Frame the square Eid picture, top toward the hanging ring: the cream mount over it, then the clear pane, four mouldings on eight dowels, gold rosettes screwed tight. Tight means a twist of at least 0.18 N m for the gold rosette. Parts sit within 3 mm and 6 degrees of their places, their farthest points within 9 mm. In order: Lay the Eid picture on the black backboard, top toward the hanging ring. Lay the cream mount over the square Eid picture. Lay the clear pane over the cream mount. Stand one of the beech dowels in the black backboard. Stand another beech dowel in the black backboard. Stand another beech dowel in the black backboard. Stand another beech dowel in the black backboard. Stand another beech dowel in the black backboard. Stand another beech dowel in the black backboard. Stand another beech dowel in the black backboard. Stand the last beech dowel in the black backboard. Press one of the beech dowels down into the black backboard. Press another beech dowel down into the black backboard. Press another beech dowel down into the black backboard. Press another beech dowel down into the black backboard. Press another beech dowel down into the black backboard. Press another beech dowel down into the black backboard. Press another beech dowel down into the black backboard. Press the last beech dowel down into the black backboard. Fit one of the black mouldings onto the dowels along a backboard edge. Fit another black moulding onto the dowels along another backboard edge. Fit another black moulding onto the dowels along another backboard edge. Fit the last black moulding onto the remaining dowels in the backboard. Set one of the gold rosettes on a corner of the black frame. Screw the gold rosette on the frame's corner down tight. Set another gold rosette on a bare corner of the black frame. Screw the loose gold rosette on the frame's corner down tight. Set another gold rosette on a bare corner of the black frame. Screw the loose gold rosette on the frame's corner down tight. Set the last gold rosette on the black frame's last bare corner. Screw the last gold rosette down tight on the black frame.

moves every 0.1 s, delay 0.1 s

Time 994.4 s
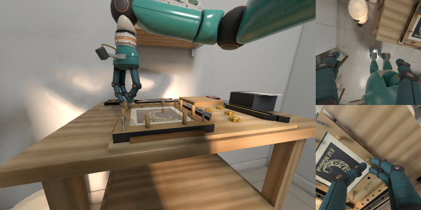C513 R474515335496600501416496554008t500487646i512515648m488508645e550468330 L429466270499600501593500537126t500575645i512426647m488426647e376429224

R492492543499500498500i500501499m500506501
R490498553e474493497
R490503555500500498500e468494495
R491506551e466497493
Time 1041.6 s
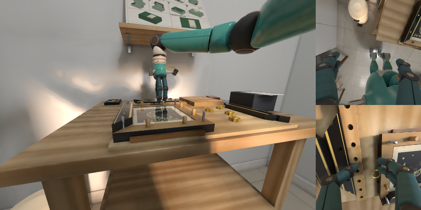C513 R501522366503599488521488403045t500468645i512529647m488529647e560471330 L429465270499600501593500537126t500575645i512426647m488426647e376429224

R496501517508500501500
R496501517507500502500
R498500511505500501500
hold
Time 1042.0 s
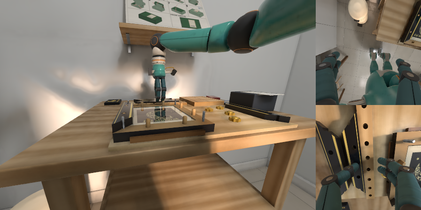C513 R500522374501600499521499402043t500469645i512529647m488529647e559471330 L429465270499600501593500537126t500575645i512426647m488426647e376429224

R500500500
hold
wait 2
R500497500493500499500
R500495500488500498500
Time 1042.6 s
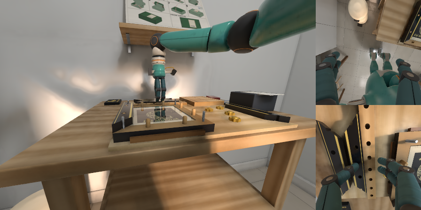C513 R500522374501600500521500402043t500469645i512529647m488529647e559470330 L429465270499600501593500537126t500575645i512426647m488426647e376429224

R499499500491500499500
R499506500
R500507500
R501506499
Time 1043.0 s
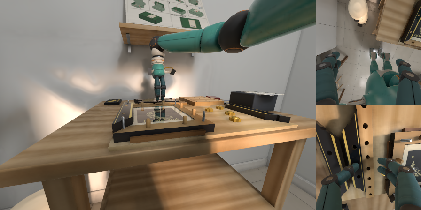C513 R500522374503599488521488403043t500469645i512529647m488529647e553471330 L429465270499600501593500537126t500575645i512426647m488426647e376429224

R502506496e506499500
R502506492
R503506490
R503506489t500503500
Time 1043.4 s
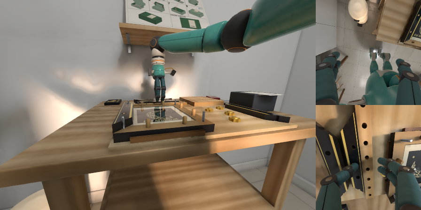C513 R500522373502599490521489403046t500466645i512529647m488529647e555470330 L429465270500600501593500537126t500575645i512426647m488426647e376429224

R503506488t500507500
R503507487t500511500
R504507486t500515499
R504507487t500516499
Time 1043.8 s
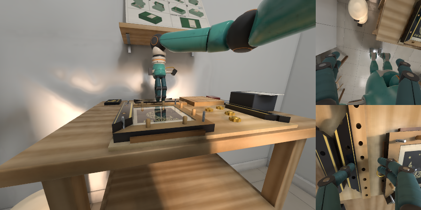C513 R500522369502600491521491403053t500460646i512529647m488529647e559470330 L429465270500600501593500537126t500575645i512426647m488426647e376429224

R503507491t500514498
Rt500502500
Rt500496500
hold
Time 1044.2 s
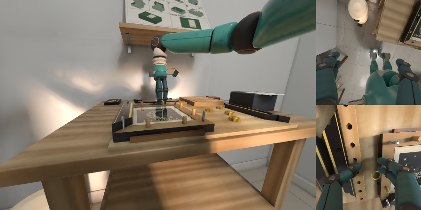C513 R501524366503599489521488403037t500475645i512529647m488529647e561471330 L429465270500600501593500537126t500575645i512426647m488426647e376429224

Rt500495501
Rt500496501
R500500500t500496501
R500497500
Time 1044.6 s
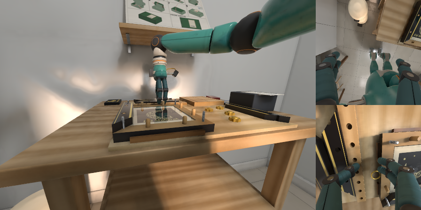C513 R501524366503599488521488403042t500471645i512529647m488529647e561471330 L429465270499600501593500537126t500575645i512426647m488426647e376429224

R499494502t500497500
R498495508503500500500t500500499
R497499514506500501500
R496501517508500502500t500502500
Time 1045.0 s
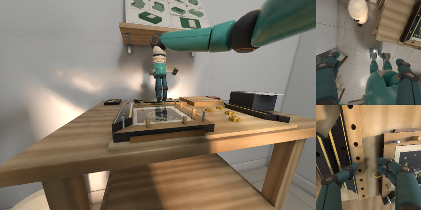C513 R501522368503600491521491403044t500468645i512529647m488529647e560470330 L429465270499600501593500537126t500575645i512426647m488426647e376429224

R496501517508499502500
R498501510
R499500503502500500500
hold
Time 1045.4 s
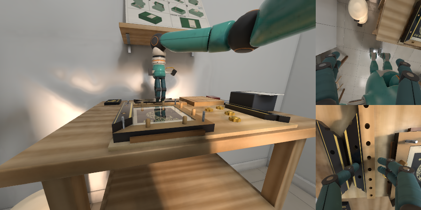C513 R500522374501600500522499402043t500470646i512529647m488529647e559470330 L429465270499600501593500537126t500575645i512426647m488426647e376429224

R500500500
hold
hold
R500497501493500499500
R500495502487500498500
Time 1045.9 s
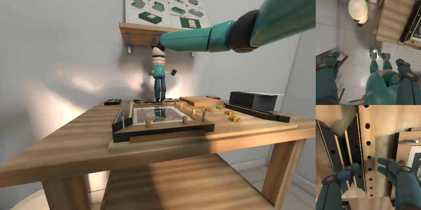C513 R500522374501600499522499402043t500470646i512529647m488529647e559470330 L429465270499600501593500537126t500575645i512426647m488426647e376429224

R499499501491500498500
R500506500497500499500
R501507500
R501507499
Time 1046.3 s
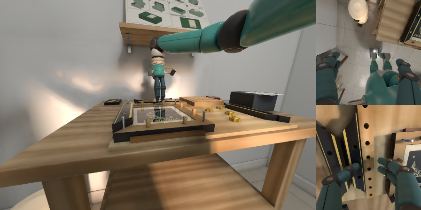C513 R500522374503599488521488403042t500470645i512529647m488529647e552470331 L429465270499600501593500537126t500575645i512426647m488426647e376429224

R501507496t500499500
R502506492
R503506489
R503506488
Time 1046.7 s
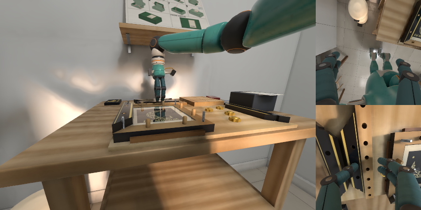C513 R500522373502599490521489403046t500466645i512529647m488529647e554471330 L429465270500600501593500537126t500575645i512426647m488426647e376429224

R503507488t500505500
R503507487t500510500
R504507486t500514499
R504507487t500517499
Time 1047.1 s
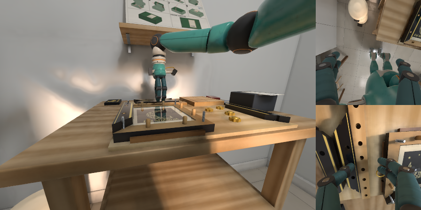C513 R500522369502600491521491403053t500459646i512529647m488529647e559471330 L429465270500600501593500537126t500575645i512426647m488426647e376429224

R503507491t500516498
Rt500505500
Rt500498500
Rt500495501
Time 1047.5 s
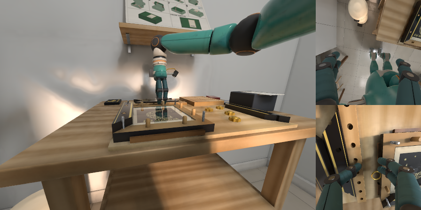C513 R501524366503599488521488403037t500475645i512529647m488529647e561472330 L429465270500600501593500537126t500575645i512426647m488426647e376429224

Rt500494501
Rt500495501
Rt500495500
R499497500e499495500
R499494502t500496500
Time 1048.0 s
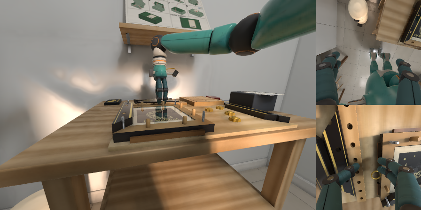C513 R501524366503599488521488403042t500470645i512529647m488529647e560472330 L429465270499600501593500537126t500575645i512426647m488426647e376429224

R499495508503500500500t500499500
R497500514506500501500t500502500
R496501517508500502500
R497501516508500502500
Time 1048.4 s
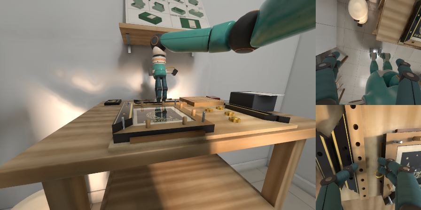C513 R501523369502600492521492403045t500467645i512529647m488529647e559471330 L429466270499600501593500537126t500575645i512426647m488426647e376429224

R498500510505500501500
hold
hold
hold
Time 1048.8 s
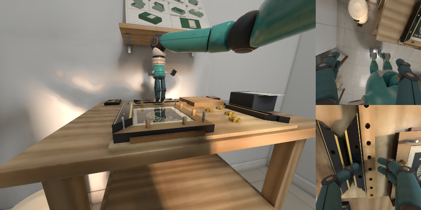C513 R499523374500600500522500402043t500469645i512529647m488529647e559470330 L429466270499600501593500537126t500575645i512426647m488426647e376429224

hold
B504499500
B515497500
B526495500
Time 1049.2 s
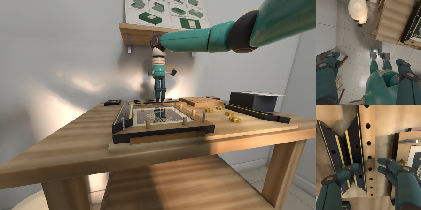C513 R499522374500600500522500402043t500469645i512529647m488529647e559471330 L429466270499600501593500537126t500575645i512426647m488426647e376429224

B530495501
B522497501
hold
hold
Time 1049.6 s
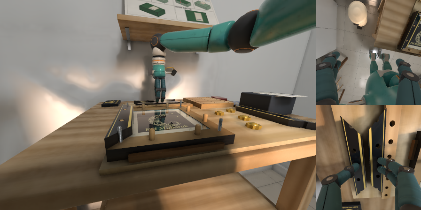C513 R500523374501600499521499402043t500470645i512530647m488529647e560470329 L429466271500600500593500537126t500575645i512426647m488426647e376429222

R501498497
hold
hold
hold
